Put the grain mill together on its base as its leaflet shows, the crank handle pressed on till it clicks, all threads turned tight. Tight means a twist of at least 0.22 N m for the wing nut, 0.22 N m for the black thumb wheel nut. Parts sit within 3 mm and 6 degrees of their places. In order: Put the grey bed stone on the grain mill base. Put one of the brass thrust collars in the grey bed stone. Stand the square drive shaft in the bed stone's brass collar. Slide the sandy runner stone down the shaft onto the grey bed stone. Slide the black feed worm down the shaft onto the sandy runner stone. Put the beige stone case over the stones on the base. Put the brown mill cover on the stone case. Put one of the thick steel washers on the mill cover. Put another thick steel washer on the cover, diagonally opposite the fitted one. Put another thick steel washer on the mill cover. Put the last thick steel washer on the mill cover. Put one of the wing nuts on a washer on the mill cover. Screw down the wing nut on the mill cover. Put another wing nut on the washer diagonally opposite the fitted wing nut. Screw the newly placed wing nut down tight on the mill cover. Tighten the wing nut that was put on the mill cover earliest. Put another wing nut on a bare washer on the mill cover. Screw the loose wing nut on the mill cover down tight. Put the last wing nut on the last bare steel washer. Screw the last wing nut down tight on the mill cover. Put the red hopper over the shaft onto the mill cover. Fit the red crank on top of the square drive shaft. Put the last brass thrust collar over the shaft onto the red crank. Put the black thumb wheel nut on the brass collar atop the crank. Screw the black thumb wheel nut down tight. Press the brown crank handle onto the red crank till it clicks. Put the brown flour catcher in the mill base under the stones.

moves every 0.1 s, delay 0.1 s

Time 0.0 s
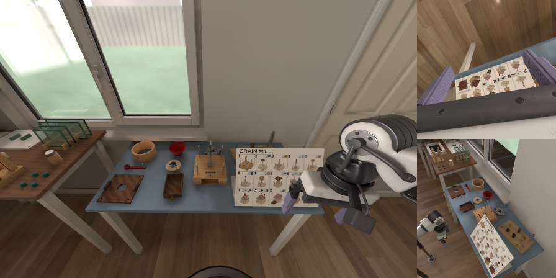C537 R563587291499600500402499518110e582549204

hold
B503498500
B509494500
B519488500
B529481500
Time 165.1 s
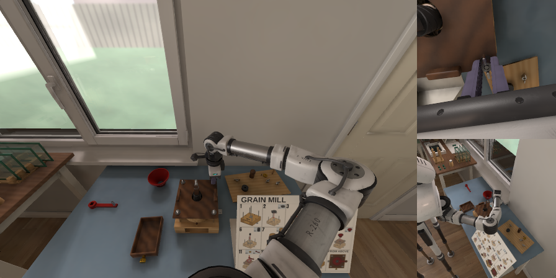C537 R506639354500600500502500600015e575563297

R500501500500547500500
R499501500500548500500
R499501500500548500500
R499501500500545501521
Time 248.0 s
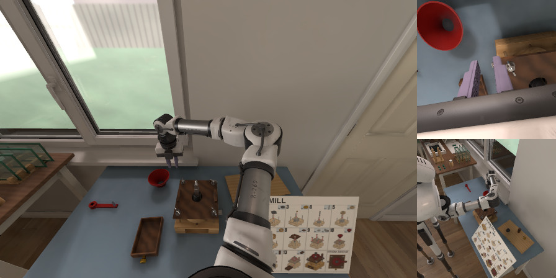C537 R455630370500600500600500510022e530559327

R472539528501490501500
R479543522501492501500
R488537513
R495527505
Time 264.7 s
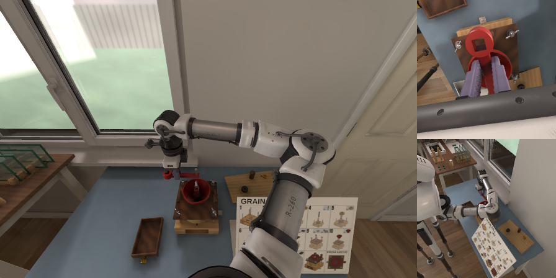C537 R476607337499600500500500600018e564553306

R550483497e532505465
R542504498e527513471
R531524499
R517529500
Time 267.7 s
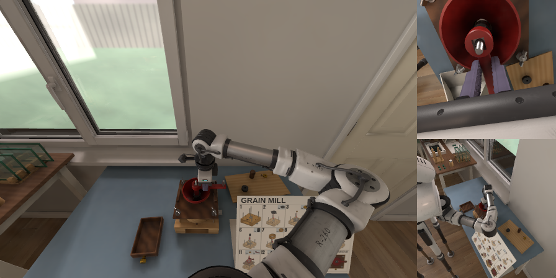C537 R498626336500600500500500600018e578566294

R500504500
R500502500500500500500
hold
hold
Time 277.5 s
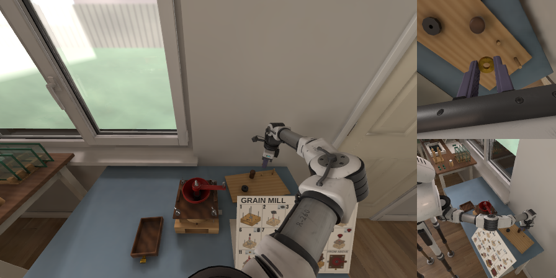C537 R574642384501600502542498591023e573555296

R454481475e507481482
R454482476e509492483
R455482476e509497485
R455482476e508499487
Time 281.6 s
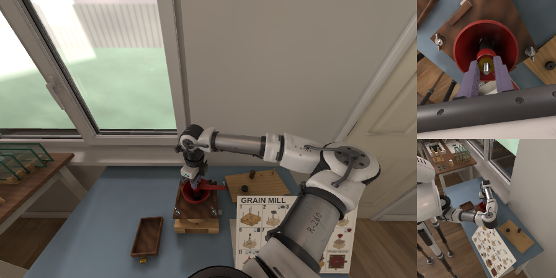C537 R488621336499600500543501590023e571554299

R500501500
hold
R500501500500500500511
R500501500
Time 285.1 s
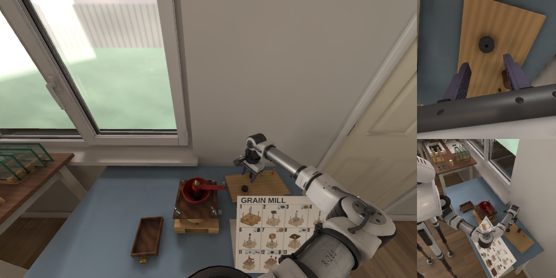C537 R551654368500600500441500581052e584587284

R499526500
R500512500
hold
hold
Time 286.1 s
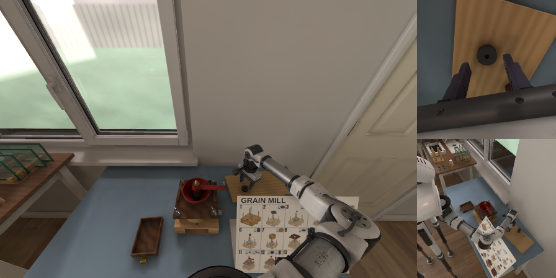C537 R551664368500600500441500581052e584591284

hold
Re501493500
Re501481503
Re500471506
R499500501e498468508
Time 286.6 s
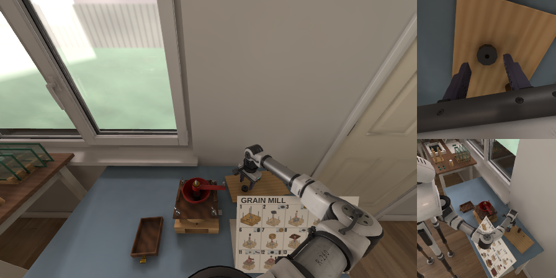C537 R551664368500600500441500581052e584584285

Re497468508
Re495470508
hold
hold
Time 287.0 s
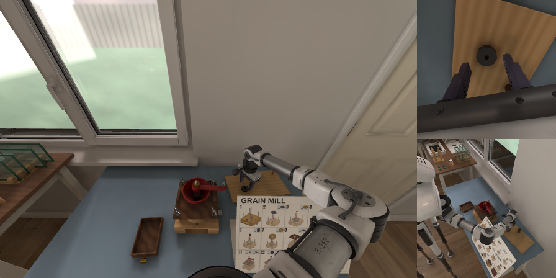C537 R551663368500600500442500581052e582572289

hold
hold
R500507500
R501514501500499500500
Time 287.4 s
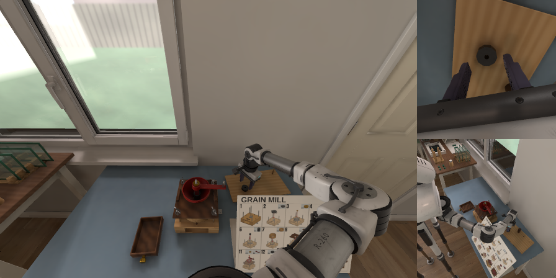C537 R551663368500600500442500581052e582573289

R501519501
R501519500
R500516500
R500511500
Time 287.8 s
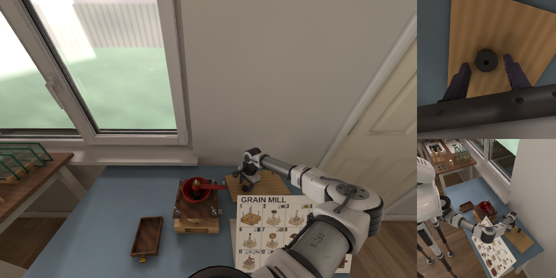C537 R552671368500600500441500581052e581577290

R500506500
hold
hold
R499500500500500500460
R499500500500500500460
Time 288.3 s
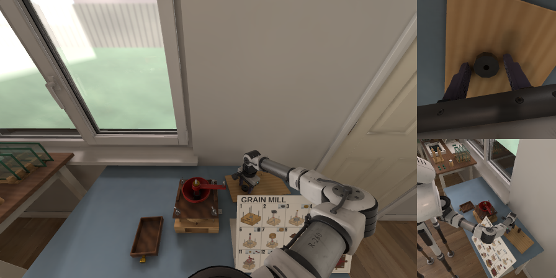C537 R552673368500600500441500581052e581578290

R500500500500500500460
hold
R500500500500500500460
R500500500500500500490
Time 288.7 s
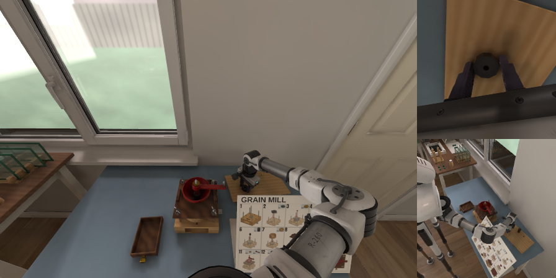C537 R552673368500600500441500581037e581578290

R500500500500500500490
R500500500500500500490
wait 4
R500489499
R499477499500499500500
R493463496500496500500
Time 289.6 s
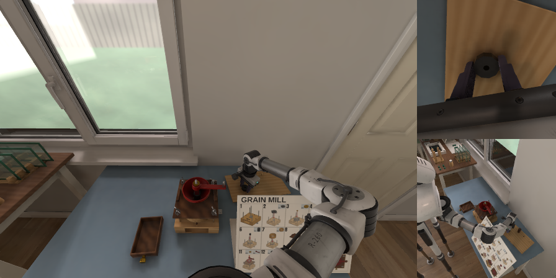C537 R551670368500600500441500581037e582575289

R485455493500492501500
R476456488500487500500
R469461485500483500500
R465464483500481500500
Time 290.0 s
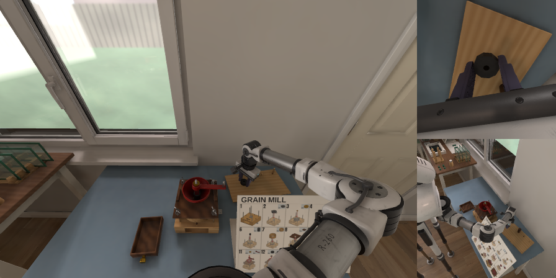C537 R544653364500600501430499571037e582564286

R465465483500480500500
R465466483499480500500
R465466483499481500500
R464466483499481500500
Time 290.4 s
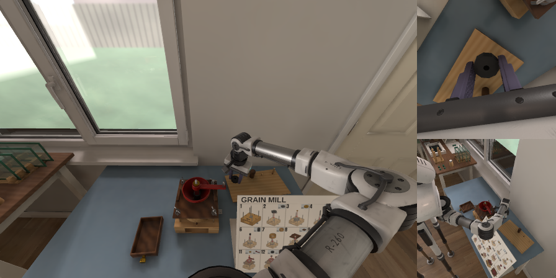C537 R529638357500600501413500549037e581555286

R464467483500480501500
R465467482500480501500
R465466482499481500500
R465466483499481500500
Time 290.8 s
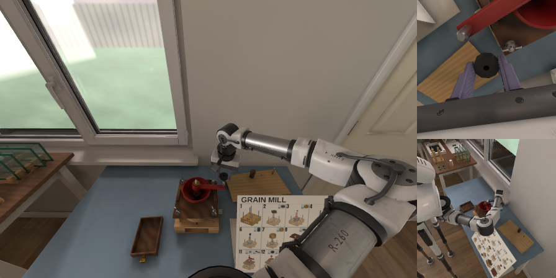C537 R514624349500600501402499522037e578548287

R464466483500480500500e494500512
R465466483500480500500e494503514
R465468483500481500500
R466478484499482500500
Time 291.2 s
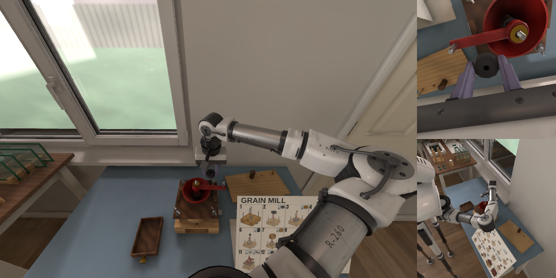C537 R499611342500600500400500494037e574548292

R469489485500483500500
R480504490500489500500
R492514496500495500500
R498513500
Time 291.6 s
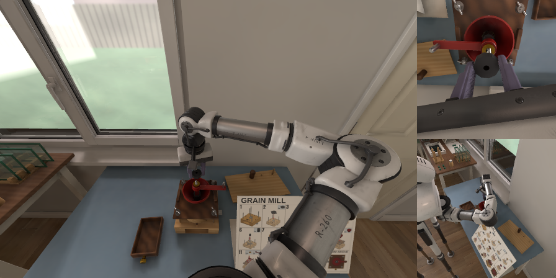C537 R489608336500600500403500474037e570548297

hold
R500501500
hold
hold
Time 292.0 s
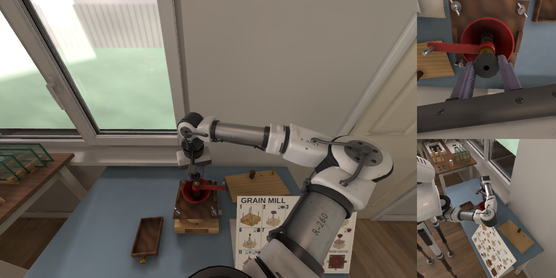C537 R488611336500600500404500473037e570549297

R500502500
R500504500
R500506500
R500506500
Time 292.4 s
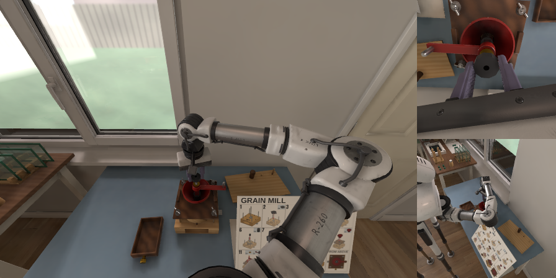C537 R488612336500600500404500473037e570549297

R500506500
R499506501
R499506501
R500506500
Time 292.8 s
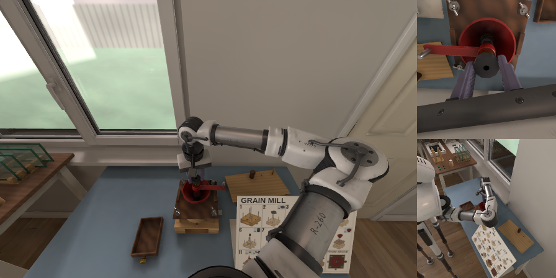C537 R488615336500600500404500473037e570550298

R500506500
R500505500
R500505500
R500506500
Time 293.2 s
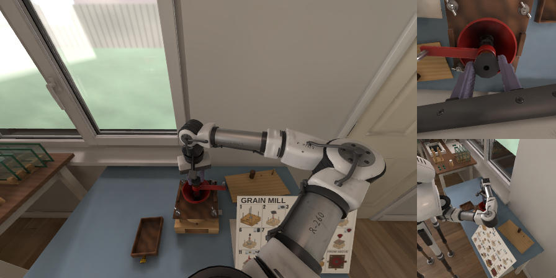C537 R488617336500600500404500473037e570551298

hold
hold
R500501499500523501500
R500501499500546501500
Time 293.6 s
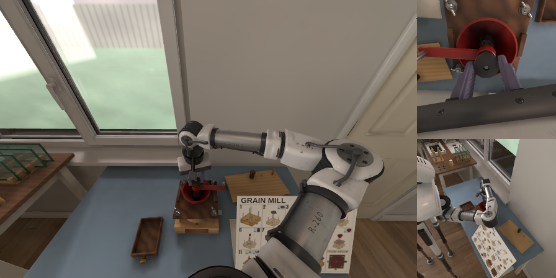C537 R488618336500600500401500485037e570551298

R500501499499557500500e499492498
R500501499499558501500e500499499
R500501499500558501500
R500501499500558501500e501502499
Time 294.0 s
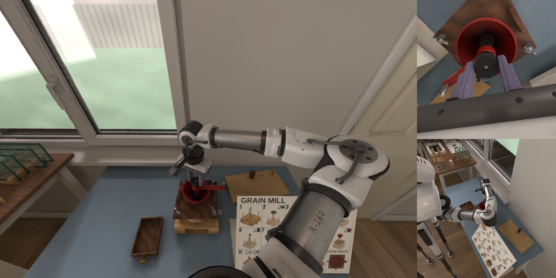C537 R488618336500600500422500562036e570548298

R500501500500558501500e501503500
R500501500500558501500e499500500
R500501500500558500500e501503501
R500501500500557500500
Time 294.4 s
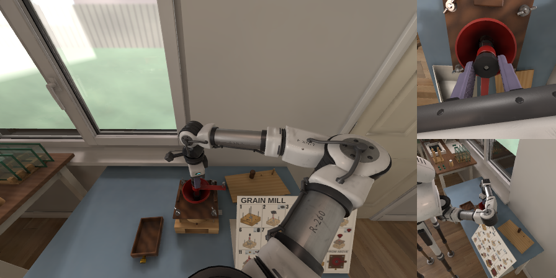C537 R488618337500600500494500600036e570548298

R500501500500557501500e501501499
R500501500500557500500e501503500
R500501500500557500500
R500501500500557500500e501503501
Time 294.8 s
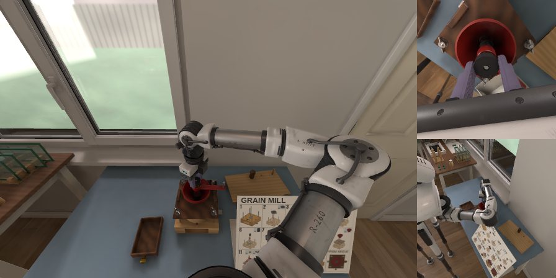C537 R488618336500600500569500572036e570547297

R500502500500557500500
R500501500500558501500e500499499
R500502500500558500500e501504501
R500502500500557501500
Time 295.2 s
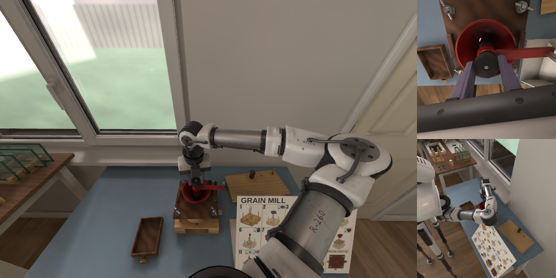C537 R488618336500600500600500498036e570548298

R500502501500557501500e501502500
R500501500500557500500e501504501
R500501500500557500500
R500501500499557501500e501503500
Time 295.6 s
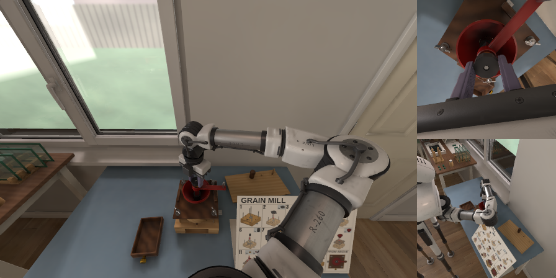C537 R488618336500600500566500425036e569547298

R501502500500558501500e501504500
R501502500500554500510
R501502500500534500500
R500501500500513500500
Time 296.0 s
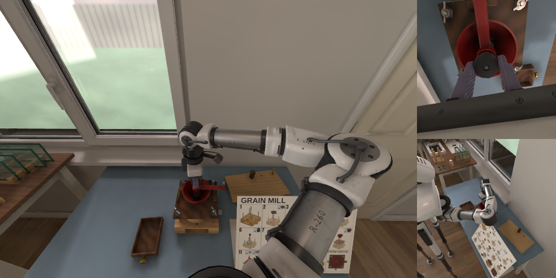C537 R488618336500600500502500400036e569546297

hold
R500501500
hold
R500500500500496500500
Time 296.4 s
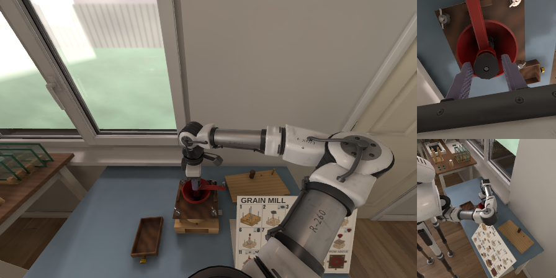C537 R488619336500600500500500400046e569546297

R500500500500478500500
R500500501500458500500
R500500500500447500500e504518504
R500500500500445500500
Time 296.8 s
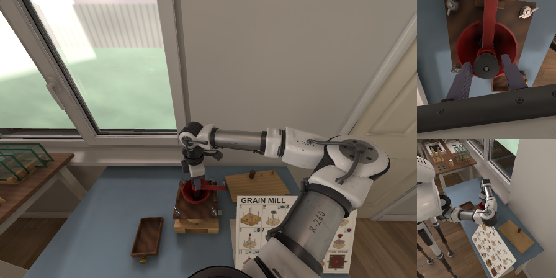C537 R488618336499600500548500412046e570551298

R501500500500445500500
R501500500501445500500
R500500500501445500500e501517504
R500500500500445500500
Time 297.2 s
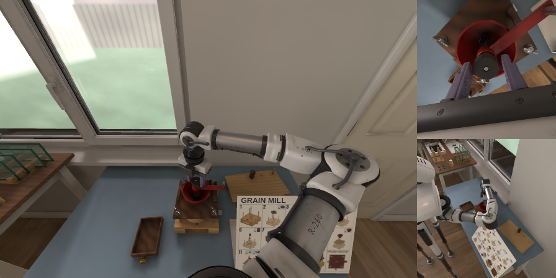C537 R488618336499600500597501474046e572557299

R500500501500445500500
R500500500500445500500
R500500500501445500500
R500500500501445500500
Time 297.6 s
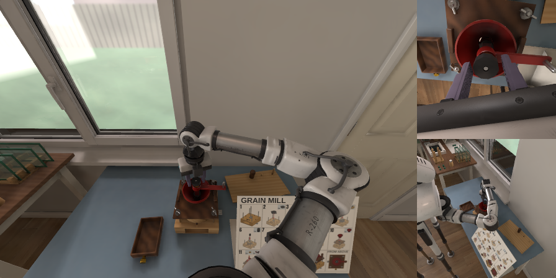C537 R488618336499600500586501551046e572563301

R501500500500445500500e500515503
R500500500500445499500
R500501500500445500500
R500501500500445500500
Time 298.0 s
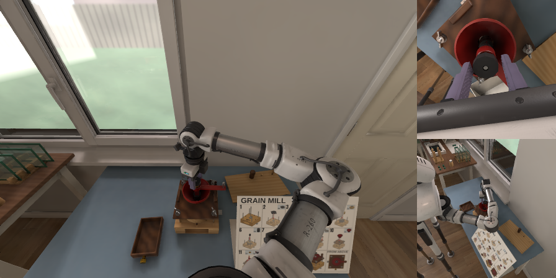C537 R488619336500600500523501597046e572568302

R500500500500445500500
R500500500501445500500
R500500500500445500500e499511502
R500500500500445500500
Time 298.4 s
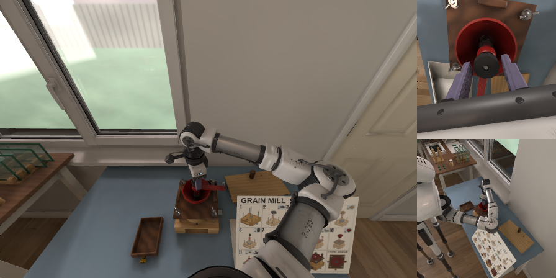C537 R488618336499600500446500584046e572572302

R500500500500445500500e500492499
R500500500501445500500
R500500500501445500500
R500500500500445500500
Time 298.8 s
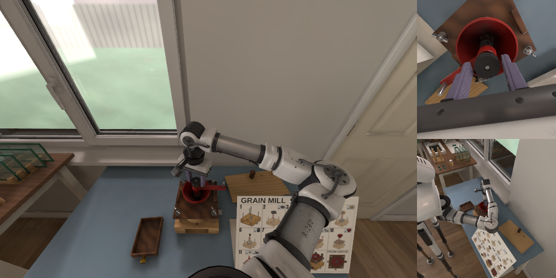C537 R488618336499600500402499520046e572572302

R500500500500445499500e500503501
R500500500500445500500e500492499
R500500500500445500500
R501500500500449500500
